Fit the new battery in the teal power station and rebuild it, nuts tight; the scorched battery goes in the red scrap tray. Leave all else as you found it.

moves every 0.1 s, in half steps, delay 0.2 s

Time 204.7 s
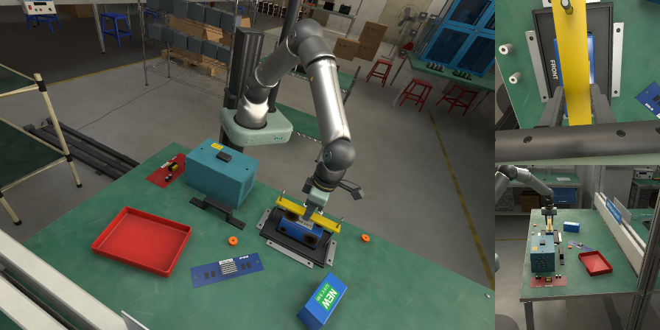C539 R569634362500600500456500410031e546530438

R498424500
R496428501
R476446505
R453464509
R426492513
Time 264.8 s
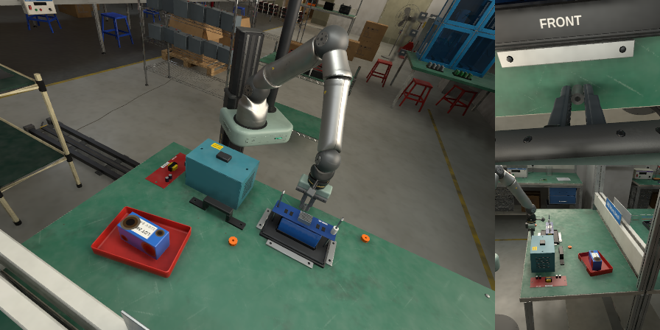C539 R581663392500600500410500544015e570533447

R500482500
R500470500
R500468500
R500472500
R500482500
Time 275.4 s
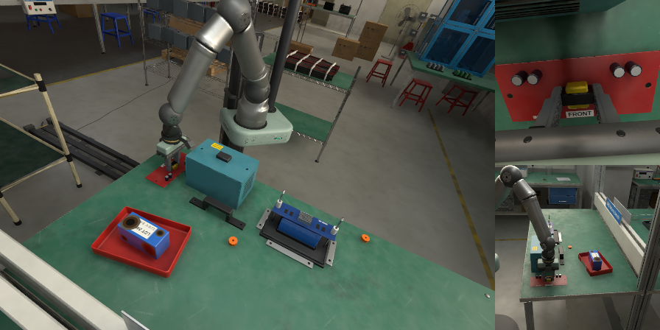C539 R452660425500600501455501410037e494525450

R500482500
hold
hold
hold
R500480502
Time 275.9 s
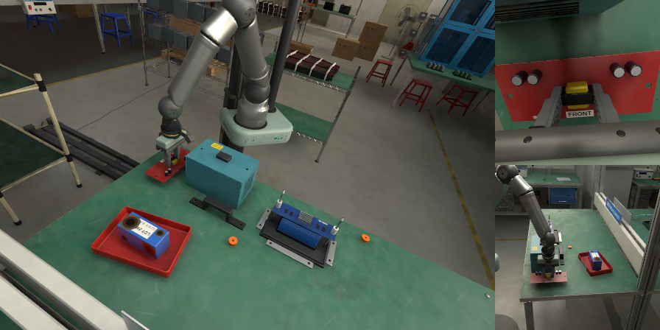C539 R452656425500600501455501410037e496523452

R500458500
R502442500
R502430498
R507416497500502500500
R516410493500506500500
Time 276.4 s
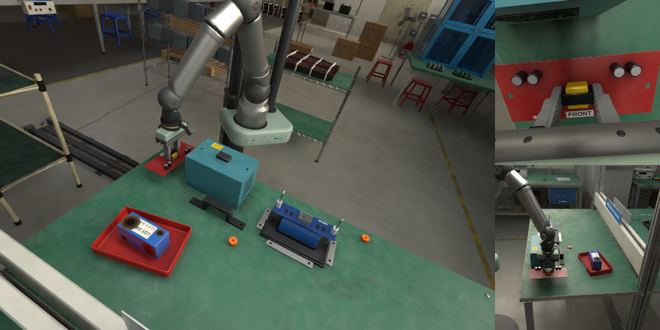C539 R452644425500600500455500410037e501517459

R532412482500514500500
R551418470500520500500
R567432461500526500500
R577448457500530500500
R584460452500532498500
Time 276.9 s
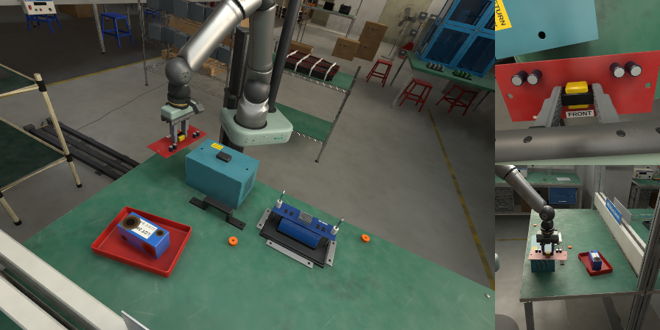C539 R461622420500600500445500417037e512510470

R588470451500534498500
R590478450500536500500
R590484450500536500500
R590490450500536500500
R593494448500536500500
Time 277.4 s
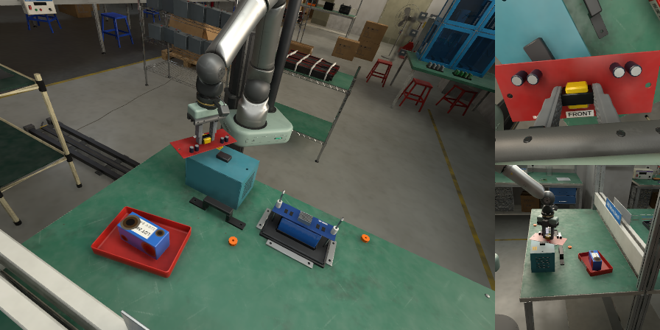C539 R488613405500600500419500442037e522508475

R593498448498536498500
R592500450498536498500e532508472
R590502450500536500500e537512469
R593504448500536500500
R591504448500536500500
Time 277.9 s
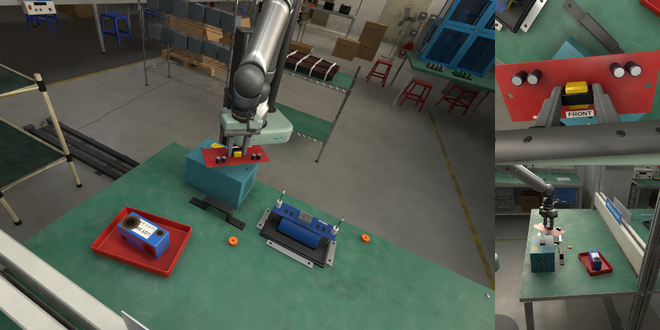C539 R514613391500600501404500473037e531510468

R590502450500536500500
R592504450498536500500
R592504450498534498500
R592504450500534498500
R593504448500536500500
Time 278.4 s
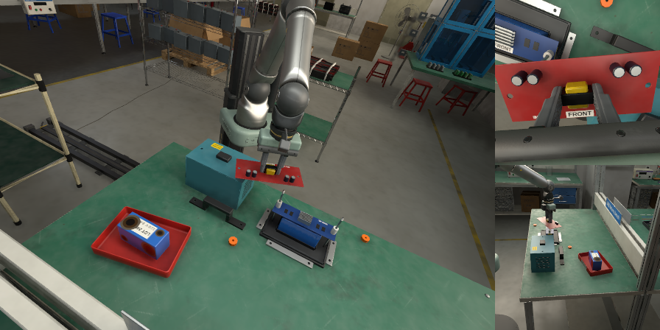C539 R540614377500600500400500508037e541515458

R593504448498536500500
R588508451498534500500
R574516458500530500500
R556524469500522500500
R530528482498512500500
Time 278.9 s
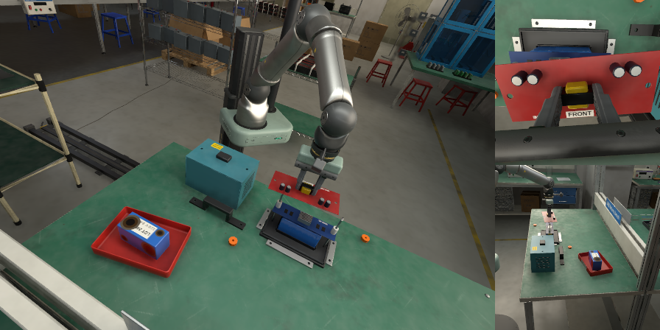C539 R565616364500600500408500539037e554525448

R508528493
R500522500
R500518502
hold
hold
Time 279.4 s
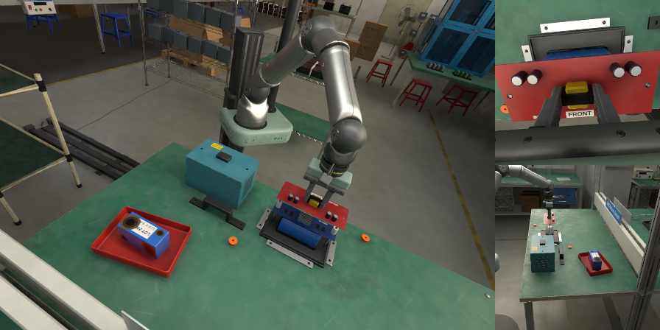C539 R569623362500600500410500544037e557529444

hold
hold
R500516500
R500534500
R500544500
R500542500
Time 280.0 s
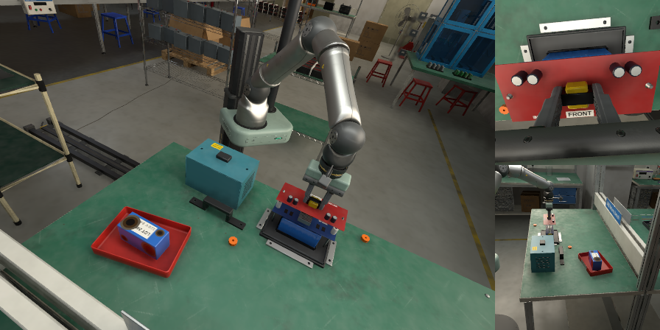C539 R568626362500600500410500544037e558530443

R500532500
R498518500
R498508500
R500502500500500500518
hold
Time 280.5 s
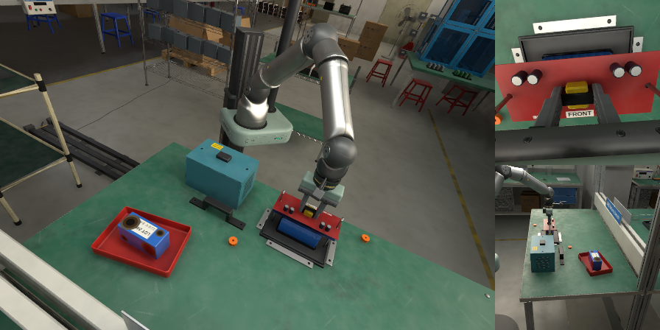C539 R568635362500600500410500544037e559533441

hold
hold
hold
hold
R500480500
R500458500
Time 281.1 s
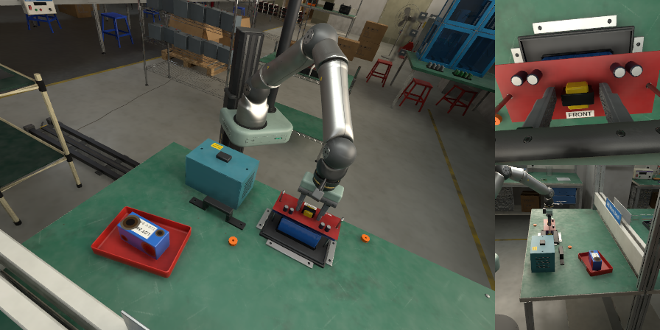C539 R569635362500600500410500544055e559533441

R498436502
R493426505
R471436520
R447454538502500500509
R428472552
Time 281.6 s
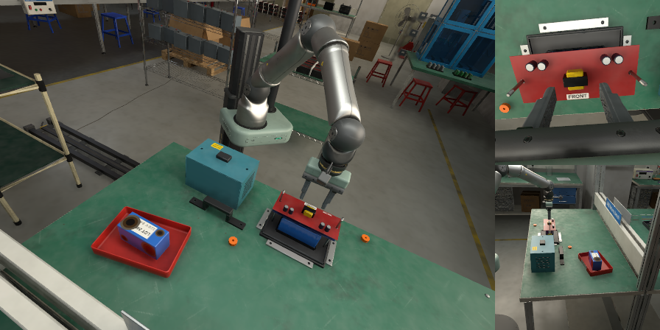C539 R566619364500600499410500544055e555526447

R418488558
R413498561500500500500
R413502563
R411500563
R411500563
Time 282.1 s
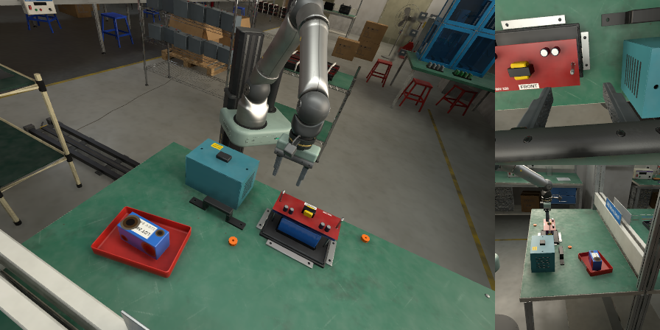C539 R545616378500600500410501544064e546517457

R413502563
R413502561
R413500561
R413500561
R416502560
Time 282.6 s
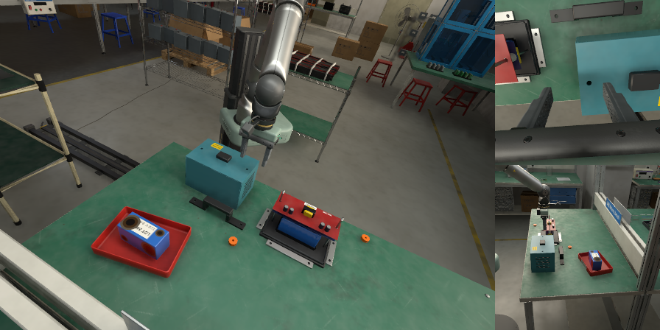C539 R518616397501600500410501544064e533509472

R425502554
R447500540
R466500524
R483500511
hold
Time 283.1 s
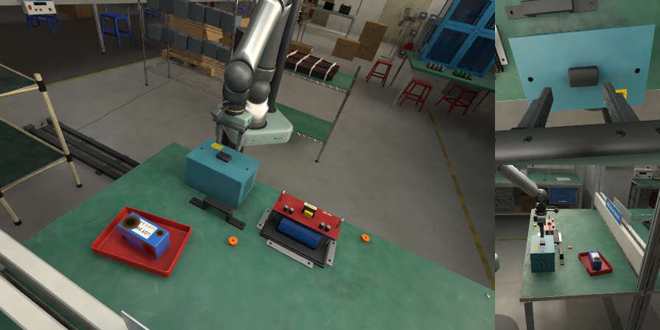C539 R501616409501600500410501544064e527507479

hold
hold
hold
R500518498
R500538498
R500550498
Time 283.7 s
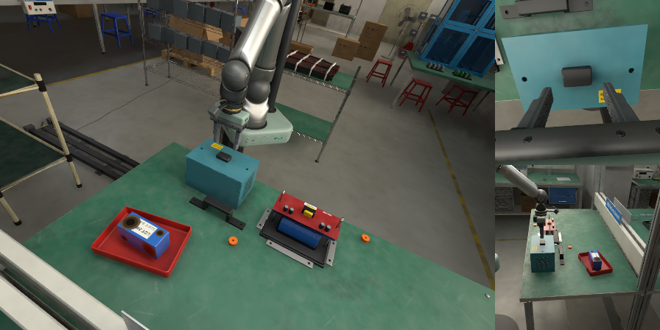C539 R500616410500600500410500544064e527506480

R500554500
R500542500e512510464
R500526500e509508477
R500512500
R498504500
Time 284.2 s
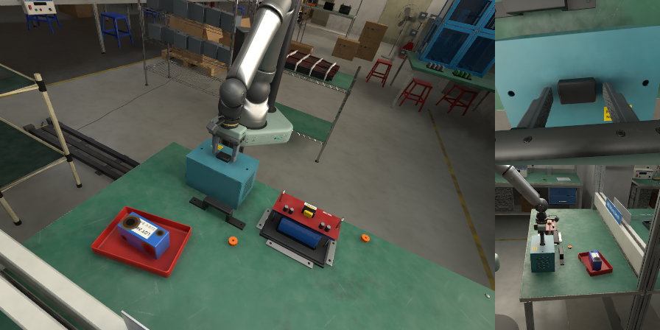C539 R500629410500600500410500544064e529509469

hold
R502500500500500500460
R500500500500500500460
R500500500500500500460
R500498500500500500490
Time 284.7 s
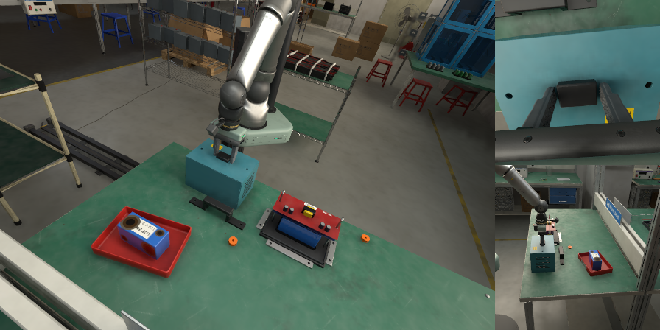C539 R500630410500600500410500544047e529510469

R500496500500500500490
R500482500500500500490
R500468498
R500464500
R500466500
R500478500
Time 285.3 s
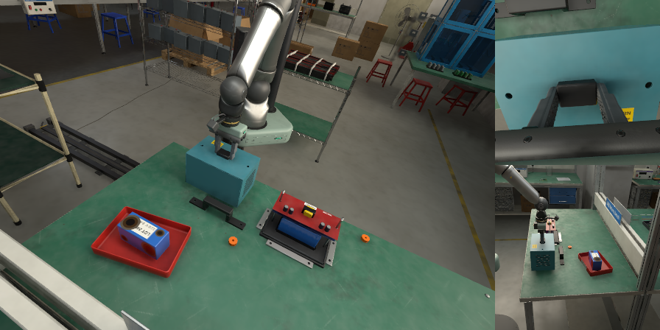C539 R500625410500600500410500544048e529508473

hold
hold
hold
R500478500
R500456498
R505432497
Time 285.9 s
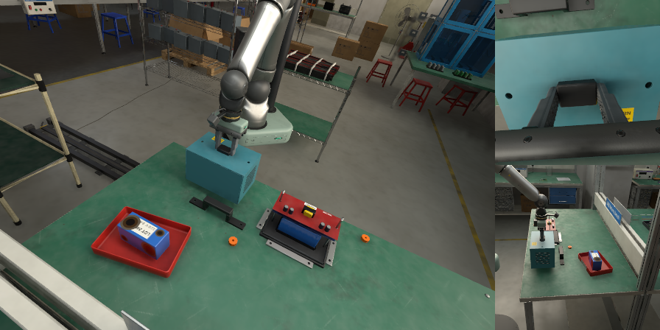C539 R500622410500600500410500544048e528507476

R512416492
R526408481
R541412470
R556422459
R565434452
